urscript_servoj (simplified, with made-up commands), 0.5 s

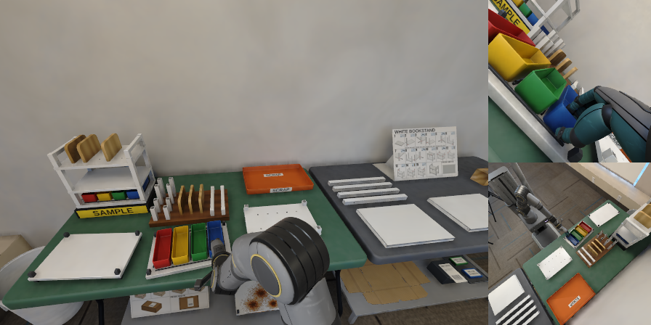R joints -26 27 7 130 37 -42 -21, 488 191 784, 41 2 -91, 90 12 41, 14, tips 13 26 104, 19 53 105, 3 52 105. Torso joints 444. Base. Camera 29 148 1440, 85 -10 -52, -12 -99 0
servoj([-0.4466, 0.4640, 0.1151, 2.2657, 0.6433, -0.7335, -0.3650])
rq_move(210)
set_thumb([0.013, 0.026, 0.104])
set_index([0.019, 0.053, 0.105])
set_middle([0.003, 0.052, 0.105])
set_torso([0.444])
set_base([0.000, 0.000, 0.0000])

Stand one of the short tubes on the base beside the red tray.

servoj([-0.4563, 0.3513, 0.1094, 2.2539, 0.6820, -0.5994, -0.4660])
rq_move(174)
set_thumb([0.013, 0.020, 0.105])
set_index([0.018, 0.059, 0.105])
set_middle([0.003, 0.059, 0.105])
